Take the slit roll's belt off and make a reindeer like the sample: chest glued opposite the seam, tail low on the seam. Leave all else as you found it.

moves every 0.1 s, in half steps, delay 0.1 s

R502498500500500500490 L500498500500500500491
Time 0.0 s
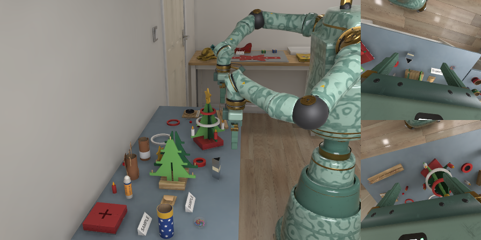C524 R544628604500600500484500401110e590546653 L543635505500600499484499401110e583583446

R509488507 L502492484500496500500
R523470519500500500485 L502482459500490500487
R539450531 L503472433500484500500
R550436538500500500485 L503466417500478500486
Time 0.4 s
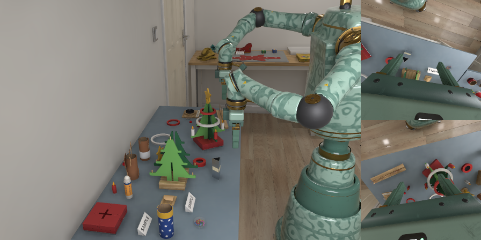C524 R547624606500600500484500401085e591544656 L543633500500600499489499401088e585581443

R554430541 L503462407500476500500
R556430541500500498494 L503460405500476500490
R547440536 L503460405500476500500
R534456526 L501460405500476500500
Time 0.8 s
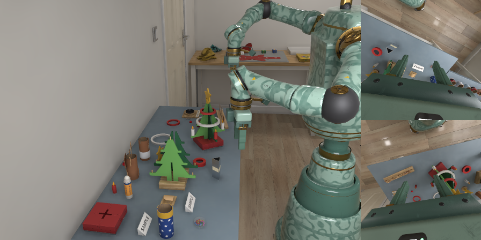C524 R559609615500600499484499401064e605533668 L544623478500600500508500400064e597570429

R520476513 L501462405500476500500
R509490505 L501462405500476500500
R502498502 L503468419500480500500
L502474441500486500500
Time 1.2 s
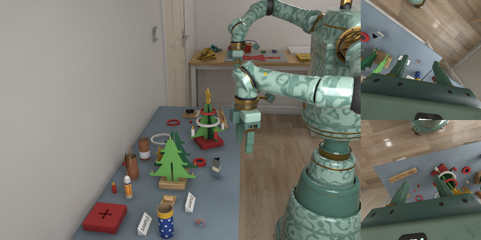C524 R562606617501600499484500401064e607532670 L544617461499600500523500403064e605563424

L502486467500492498500
L500494488
hold
hold
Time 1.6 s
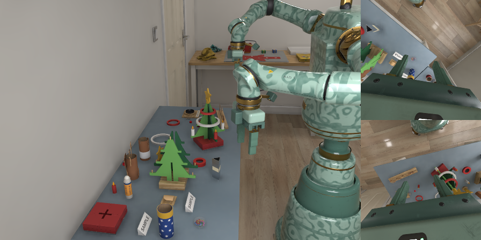C524 R562606617501600500484500401064e607532670 L544614455500600500528500404064e608560422

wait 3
R502498498498502500500
R503498494496504501500
R504500487492506499500e500498498
R507500479490510497500e500496498
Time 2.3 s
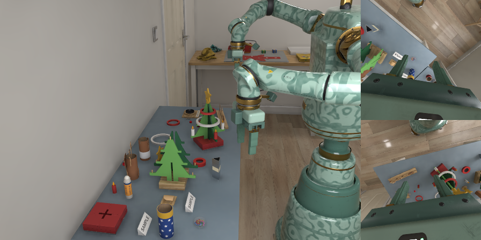C524 R562605616501600498482498402064e607532671 L544614455500600500528500404064e608560422

R508496471483514496500e500498498
R511494462479518493500e505500505
R512492456475522491500e502500502
R511488450472526490500e502500502
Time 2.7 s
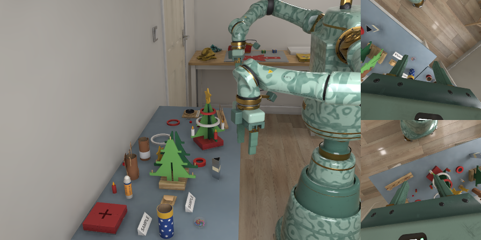C524 R564605610504599485471487405064e608531671 L544614455500600500528500404064e608560422

R510482444468532488500e505500503
R510478438464536487500e507502507
R507472432459542483500e507504507
R501462431459546479500e507502507
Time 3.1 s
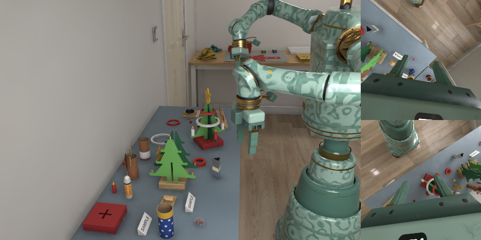C524 R566601597506592461448469420064e609531671 L544614455500600500528500404064e608560422

R494454430456552474500e505500503
R487446433453558470500e509500509
R477440439451564466500e509504509
R466434446448566461500e509502509
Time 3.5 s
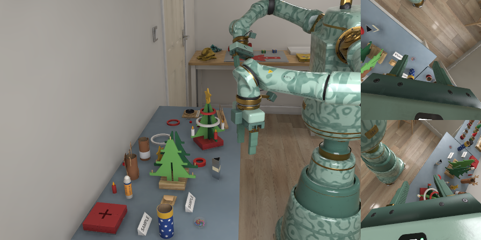C524 R564593585502577436420463452064e609531672 L544614455500600500528500404064e608560422

R456428456445572455500e509500507
R443428469447574453500e509500507
R433432485444578447500e509506509
R424438502443582441500e509506509
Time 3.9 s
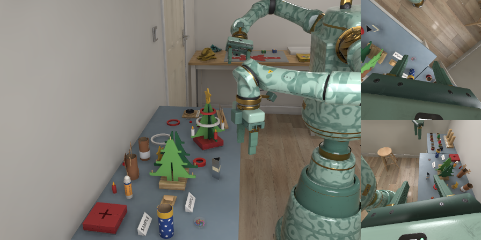C524 R555579575484551416402484509064e611530673 L544614455500600500528500404064e608560422

R418450523443582439500e509506509
R420464537445582437500
R435480543442578429500
R468490535433570420500
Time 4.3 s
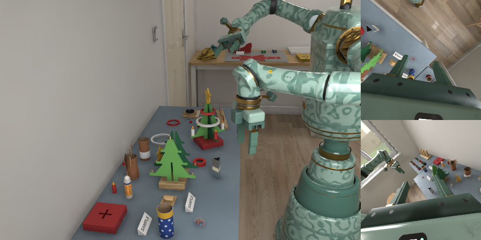C524 R537567580448531420434545560064e613531675 L544614455500600500528500404064e608560422

R500498526423564412500
R525504519420558404500e524542527
R541514517422552400500e526544525
R545526518428552399500e528540524
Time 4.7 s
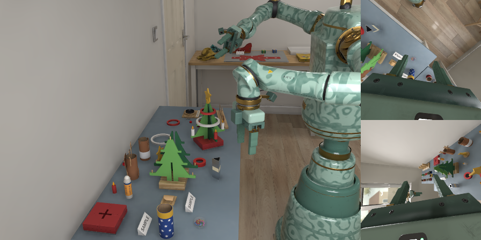C524 R538568585434530431507594534064e618539680 L544614455500600500528500404064e608560422

R529530536439558406500e525534521
R503530562457566419500e518524514
R489530582472570429500e511520509
R494526590483566436500e511516509
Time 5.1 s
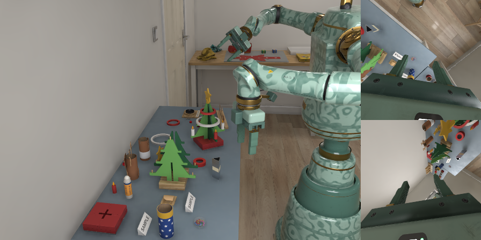C524 R542574595431548446566572479064e622545683 L544614455500600500528500404064e608560422

R510526585486562439500e506514503
R523522580488558443500e509514507
R534518574491554449500e506514503
R542514567493548450500e506512503
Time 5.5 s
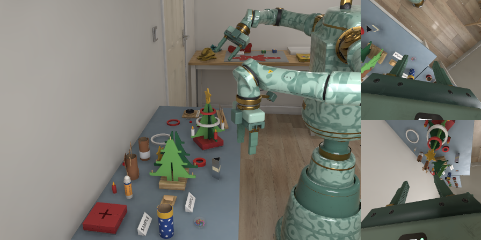C524 R545579612439573469572536441064e625549685 L544614455500600500528500404064e608560422

R547508562496544454500e506510503
R550504558499538460500e509510505
R550500554499534464500e509512505
R547496548500530468500e506506501
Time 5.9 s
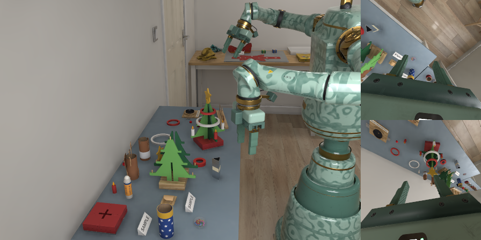C524 R555581625457588482559512420064e627551686 L544614455500600500528500404064e608560422

R544492544502524471500e506508503
R542490541503520475500e506502501
R537492535503518477500e504504501
R531488532504516483500e504504501
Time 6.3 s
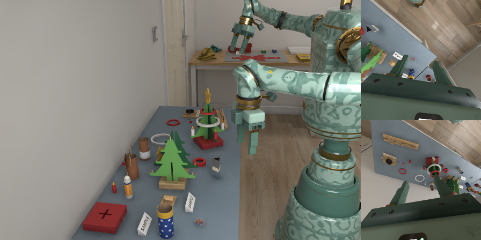C524 R564580633471595488547503412064e629552687 L544614455500600500528500404064e608560422

R526490529504512485500e502506502
R522490525503508490500e502504500
R517490520503508492500e502500500
R514492516503506494500e500504500
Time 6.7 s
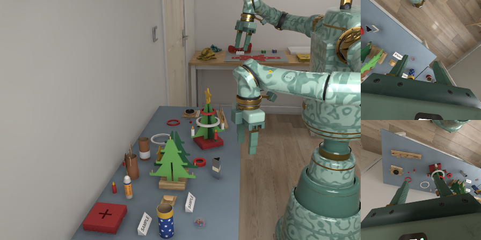C524 R570577639481598492538500408064e630553687 L544614455500600500528500404064e608560422

R510494513501504496500
R505498507501502496500
R503496504
hold
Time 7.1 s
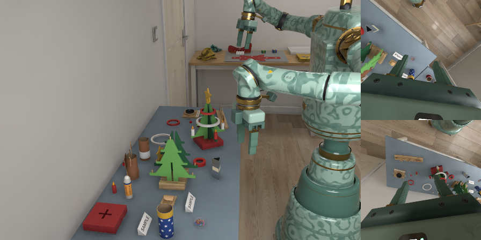C524 R571576642484598494536500407064e630553687 L544614455500600500528500404064e608560422

R502500500
hold
hold
B501501498
B504503490
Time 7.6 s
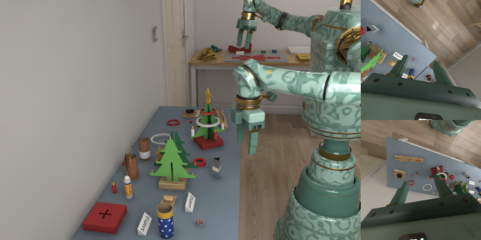C524 R572576642484599494536500407064e631553687 L544614455500600500528500404064e608560422

B508506479
B513509468
B517512458
B521514449
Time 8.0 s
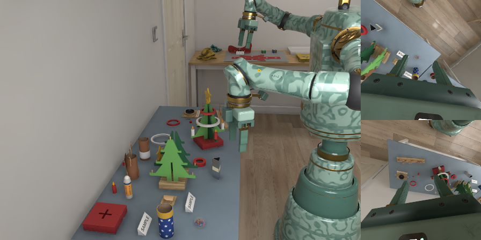C524 R574576645484599495529500404064e637553687 L533614461500600500521500402064e591560424

B524516441
B527518434
B529519428
B531520423
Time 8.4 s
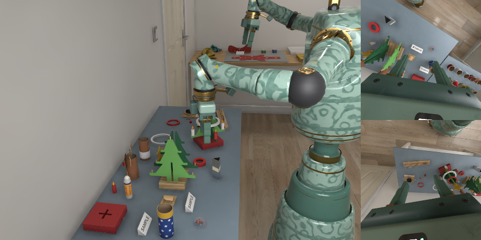C524 R579576653483599497515500401064e646553685 L512614476500600500506500400064e567560430

B532521422
B533521421
B532520424
B531520426
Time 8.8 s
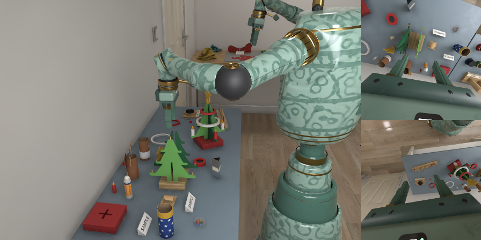C524 R590576664483599502489500401064e665553677 L480614510500600500481500402064e518560455

B529519429
B526517435
B523515443
B519514451
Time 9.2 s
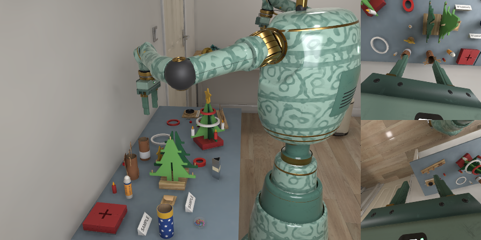C524 R601576670484599505469500405064e677553668 L462614542500600500461500408064e489560479

B515511461
B511508471
B508505482
hold
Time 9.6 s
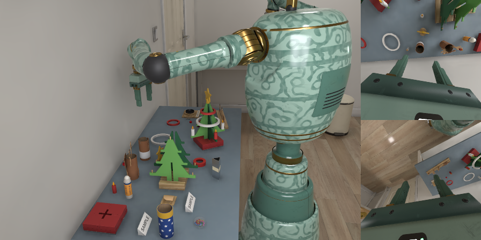C524 R607576673484599507459500409064e681553663 L456614559500600500452500412064e477560492

hold
hold
hold
hold
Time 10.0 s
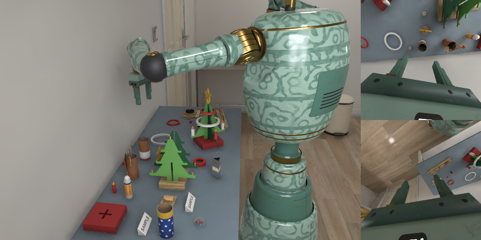C524 R608576673484599507459500409064e681553663 L456614560500600500451500413064e477560492

hold
R500506500 L500506500
R500520500e508500499 L500520500e498520502
R500538500e510510499 L500538500e498540500
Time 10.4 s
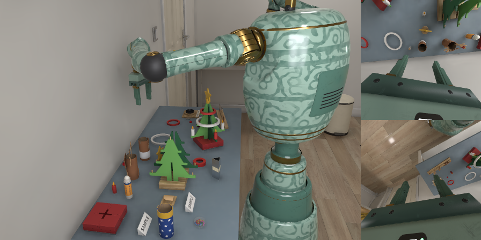C524 R607577673484599507459500409064e682553663 L455615560500600500451500413064e477561492

R500550502e508526501 L500550500e498548500
R500550502e506532501 L500550500e498542500
R502546500e505532503 L502546498e498538500
R502536498e503532504 L502538498500500500500e498536498
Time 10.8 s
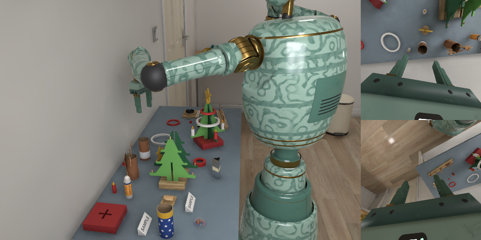C524 R607588673485599507459500409064e684559663 L455625561500600500451500413064e477571492

R502526498e501530506 L500528498e498532498
Le498522500
hold
L502496498
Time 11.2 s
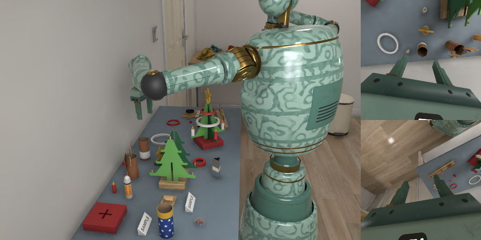C524 R607593673484599507459500409064e684563664 L455630561500600499451500413064e476575492

hold
hold
L492528499
R500500498 L486556498
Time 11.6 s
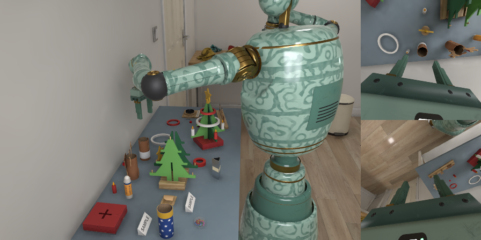C524 R607592673484599507459500409064e684563664 L455630561500600500451500413064e476576492

L483568496502500500500
L484562498502500502500
L490538499
L498514500
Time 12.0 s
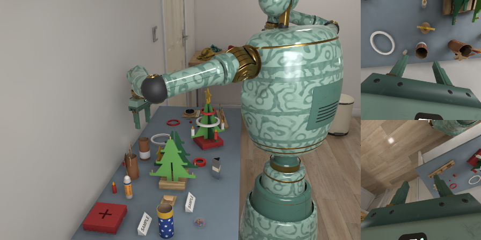C524 R607592673484599507459500409064e684563664 L452644560500600500451500413064e476579493

hold
hold
L500498498
hold
hold
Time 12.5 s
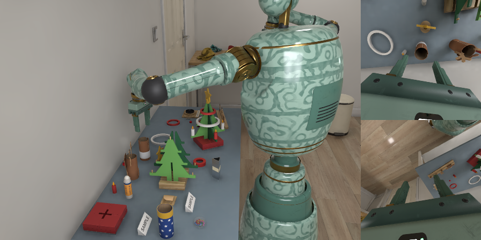C524 R607592673484599507459500409064e684563664 L452644560500600500451500413064e476579493

hold
L498524500
L496552501500498500500
L498574500
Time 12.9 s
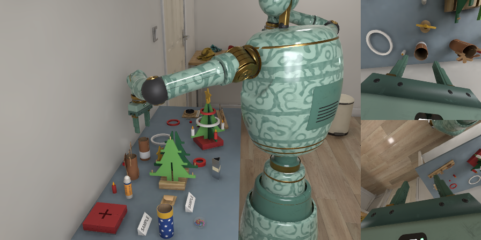C524 R607592673484599507459500409064e684563664 L451647560500600500451500413064e476580493

L498584498500498500497
L500586498500498500496
L502584500
L502572500
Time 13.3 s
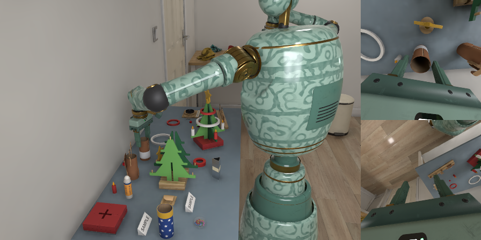C524 R607592673484599507459500409064e684563664 L451667560501600500453500412060e477589497

L500556500
L500532500
hold
hold
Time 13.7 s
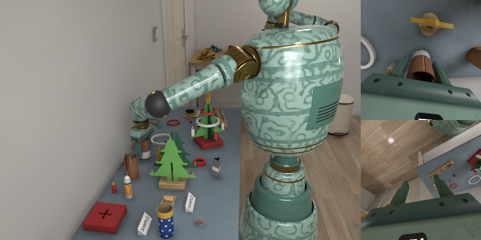C524 R607592673484599507459500409064e684563664 L451675560500600500453500412060e478594498

L500498500500500502497
L500498500500500500496
hold
L500498500500500500497
